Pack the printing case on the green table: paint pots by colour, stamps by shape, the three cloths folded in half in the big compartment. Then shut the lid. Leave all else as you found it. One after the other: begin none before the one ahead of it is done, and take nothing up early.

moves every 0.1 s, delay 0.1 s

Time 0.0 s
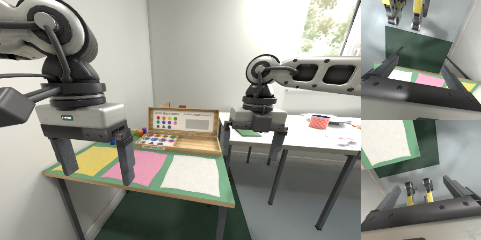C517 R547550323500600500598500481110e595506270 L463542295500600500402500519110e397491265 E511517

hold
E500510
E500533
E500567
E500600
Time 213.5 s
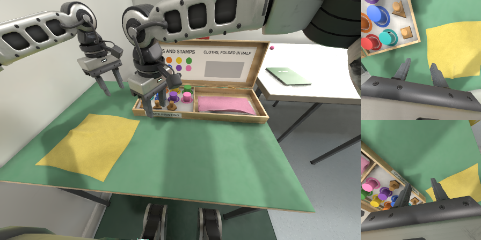C547 R481568322496600503446500416051e547500297 L437568351505600497446500416051e393524289 E504547

B500500573
B500500567
B500500559
L501500500 B500500549
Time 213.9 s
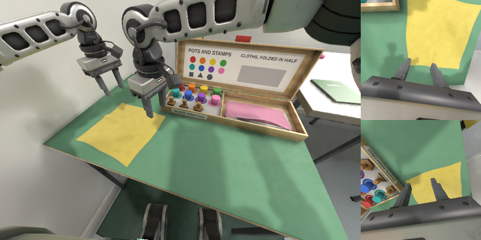C547 R481568322496600503446500416051e549500296 L437568351505600497445500416051e395524292 E504547

B500500538
R501500501 B500500524
L501500501 B500500511
L502500501
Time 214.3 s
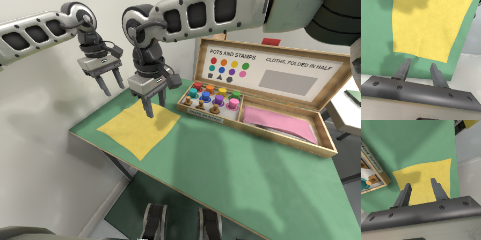C547 R481568322496600503446500416051e550500296 L437568351505600497445500416051e396524292 E504547

R501500500
hold
hold
hold
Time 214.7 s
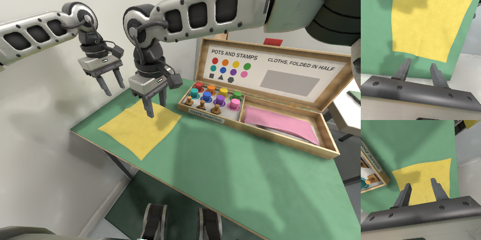C547 R481568322496600503446500416051e550500296 L437568351505600497445500416051e396524293 E504547

R500504500 L500504500
R500508500 L500508500500500500497
R500513500 L500513500
R500516500500500500497 L501516499
R500521500 L501521499
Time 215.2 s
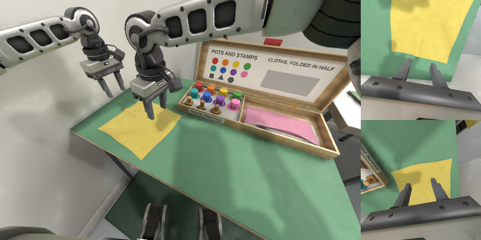C547 R481571322496600503446500416051e550502297 L437572351505600497445500416048e395526293 E504547

R500525500 L501524499500500500497
R500527500 L501526499
R500526500 L501526499
R500526500 L501526499
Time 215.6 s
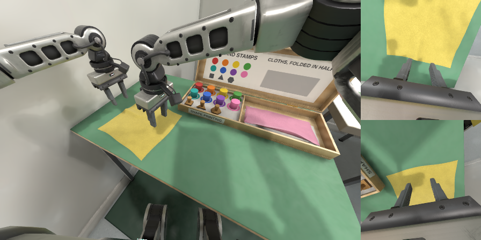C547 R481581323496600503446500416048e549506298 L438581351505600497445500416045e395529292 E504547

R500525500 L501525499500500500497
R500523500 L501522499
R500519500500500500497 L501519499
R500514500500500500497 L501514500
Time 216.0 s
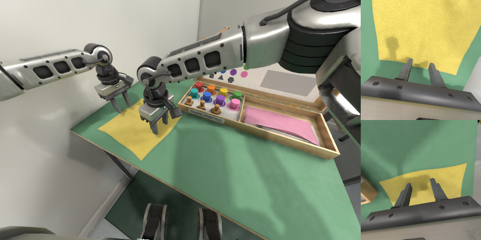C547 R481592322496600503446500416047e547512300 L438592350505600497445500416042e395534292 E504547

R500509500 L500510500
R500505500
L500501500
hold
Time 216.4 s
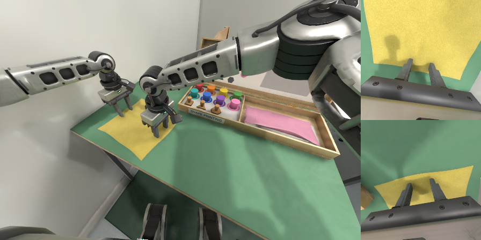C547 R481596322496600503446500416045e547514300 L438596350505600497445500416042e395535292 E504547

hold
R500500500 L500501500
R500502500 L500502500
R500503500
R500504500 L500502500
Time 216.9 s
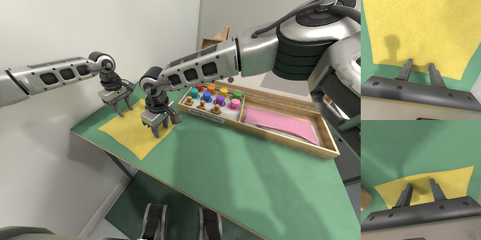C547 R481596322496600503446500416045e547514300 L438596350505600497445500416042e395535292 E504547

R500503500
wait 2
R500502500 L500501500
L500502500
R499503500 L500502500
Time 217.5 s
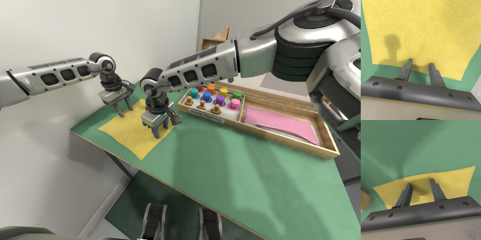C547 R481597323496600503446500416045e547514301 L438597350505600497445500416042e395536293 E504547

L501502499500500501497
R500504500500500500492 L501503499500500501494
L500503500500500500500
R500503500500500500497 L500503500
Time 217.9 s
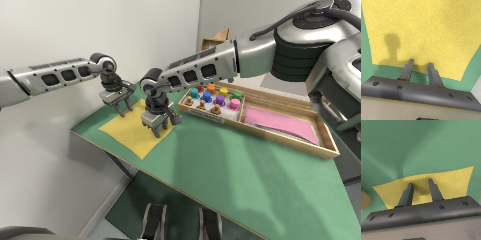C547 R481597323496600503446500416038e546514301 L438597350504600498446500416036e395536293 E504547

hold
R500504501 L500504500
hold
R500504501500500500495 L500504500500500500494
hold
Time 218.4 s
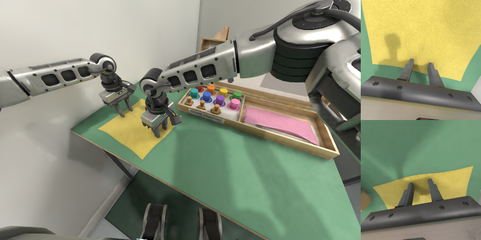C547 R481597323496600503446500416032e546515301 L438597350504600498446500416036e395536293 E504547

R500503500500500500497 L500505500
hold
R500504501500500500495 L500504500499500499493
hold
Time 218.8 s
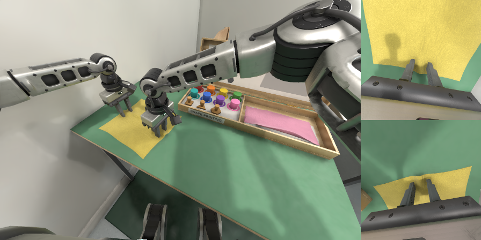C547 R481597323496600503446500416026e546515301 L439597350504600498446500416025e395536293 E504547

R501504501500500500497
hold
R501504500500500500494 L500505500500500500493
hold
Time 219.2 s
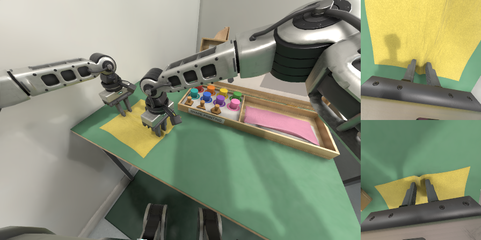C547 R481597323495600503446500416019e547515301 L439597350504600498446500416019e395536293 E504547

hold
hold
R500504500500500500494 L500504500499501500494
hold
hold
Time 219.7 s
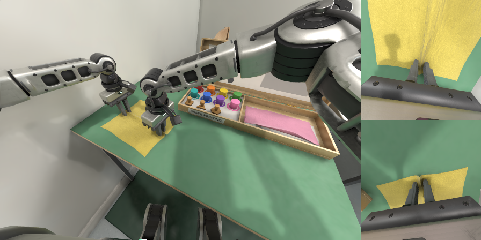C547 R481597323495600503446500416014e547514301 L439597350504600497446500416014e395536293 E504547

hold
R501504500500500500494 L500504499500500500494
hold
R501504500500500499497 L499504499499500500497
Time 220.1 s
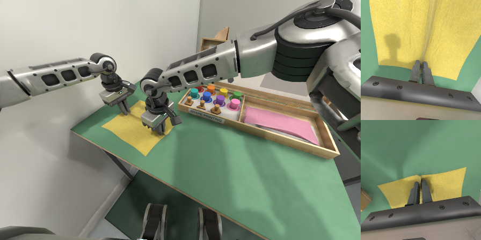C547 R481597323495600503445500416007e547514301 L439597350504600498445500416007e395536293 E504547

hold
R501504500500500500497 L499505500499500500497
hold
hold
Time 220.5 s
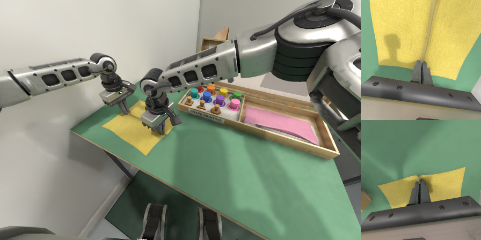C547 R481597323495600503445500416003e547514301 L439597350504600498445500416003e395536293 E504547

L499504499
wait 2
R501501500 L499501500
R501497500 L499497500
R501490500499500499500 L499490500
R500484500 L500484500
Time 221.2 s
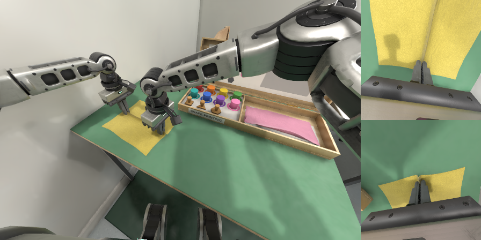C547 R481595322495600503445500416003e547513300 L438595350504600497445500416003e395535293 E504547

R500479501 L500479500
R500477500 L500476500
R500475500 L500475500
R500475500500500499500 L500475500
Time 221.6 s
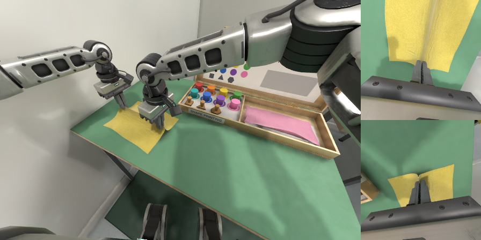C547 R481587322496600503445500416003e548510300 L439587350504600497445500416003e395532292 E504547

R501475500 L500475500500500499500
R500475500 L500475500501500499500
R501475500501500499500 L501475499
R502475500502499499500 L501475498501499499500
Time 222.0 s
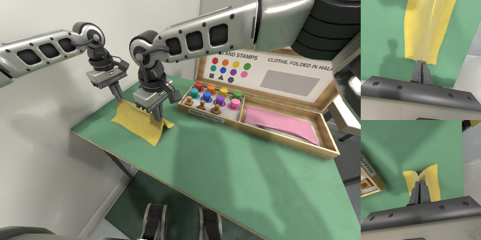C547 R481575323497600503445501416003e549503297 L439575350505600498445501416003e395528292 E504547

R502475500502499499500 L501476499502499499500
R502476500501499499500 L501476499502499499500
R502476500502499498500 L502475498501499499500
R502475500 L502475498502499499500
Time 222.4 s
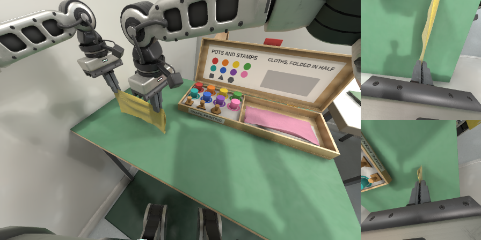C547 R482566322498600505447504415003e550499296 L439565349507600500447504416003e394525292 E504547

R502475499502499499500 L502475499502499499500
R503476500502499499500 L501476499502499499500
R502479500 L501479499
R501482500501500499500 L501483499501500499500
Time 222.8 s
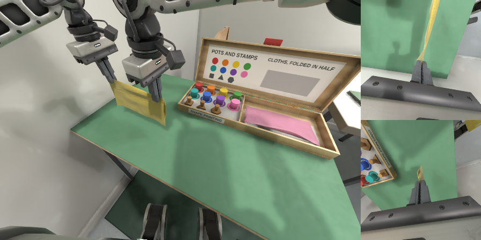C547 R483554322500600508448507415003e551493293 L440554349508600503448507415003e395521291 E504547

R501487500501500499500 L501487499501500499500
R501490500 L501491499
L500495500
R500499500
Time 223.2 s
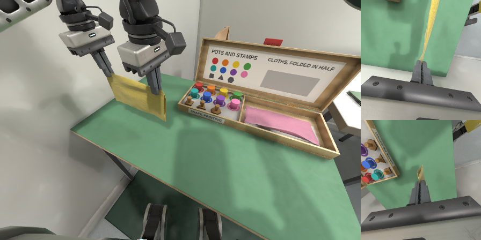C547 R483549322501600509448508415003e550492292 L440550348509600504448508415003e395519291 E504547

hold
hold
hold
B500500499
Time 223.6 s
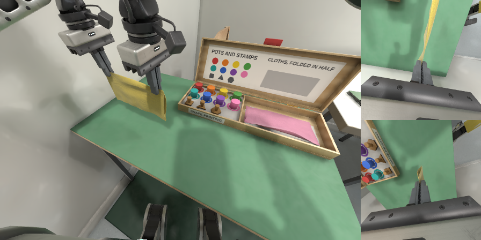C547 R483549322501600509448508415003e550492292 L440549348509600504448508415003e395519291 E504547

B500500492
B500500480
L501500500 B500500466
R501500500 B500500453
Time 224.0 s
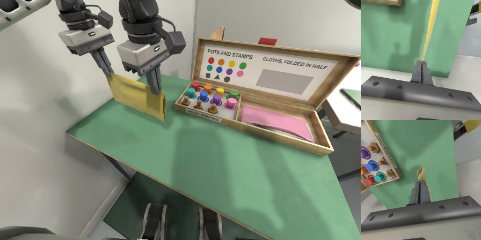C547 R483550322501600509448508415003e549492292 L440550348509599504448508415003e394519290 E504547

L502500501 B500500443
R501500501 B500500434
R501500501 B500500428
R501500500 B500500425
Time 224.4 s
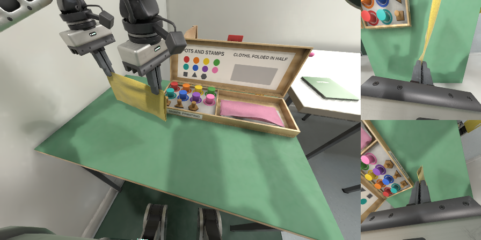C547 R483550322501600509448508415003e551492292 L441550349509600504448508415003e395519292 E504547

B500500424
B500500425
B500500430
B500500437
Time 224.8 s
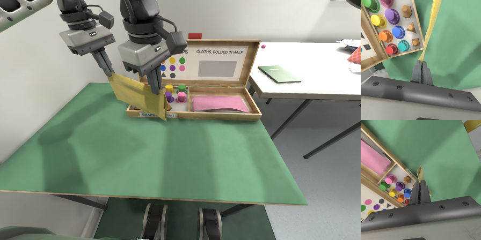C547 R484550322500600509448508415003e551492292 L441550349509600504448508415003e395519292 E504547

B500500446
B500500456
B500500469
R499500500 L499500499 B500500483
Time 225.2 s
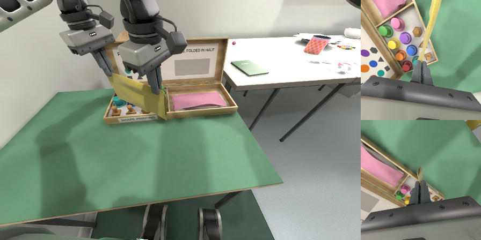C547 R483550322500600509448508415003e551492292 L441550349509600504448508415003e395519292 E504547

R498500500 L498500499
hold
hold
hold
